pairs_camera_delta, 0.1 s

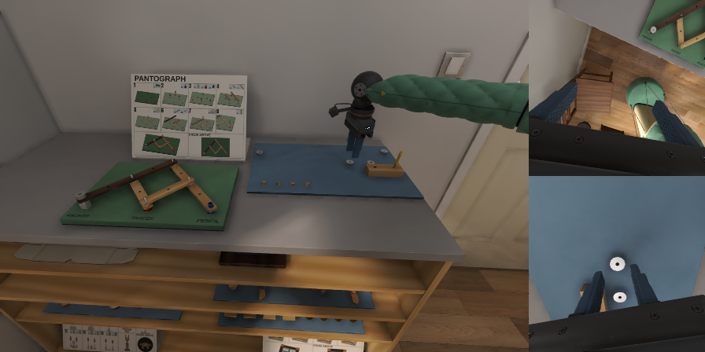R 298 -85 833, 0 83 56, -10 -56 82, 38. L -593 -207 266, 0 83 56, 99 -6 9, 110. Base. Head -6 34. Camera 466, 0 -82 -57

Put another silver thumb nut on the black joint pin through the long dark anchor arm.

R: position x=+1 y=+10 z=+7 rotation rx=+0.0 ry=+0.0 rz=-0.1 | L: position x=+0 y=+0 z=+0 | base forward=+0 left=+0 turn_left=+0.0
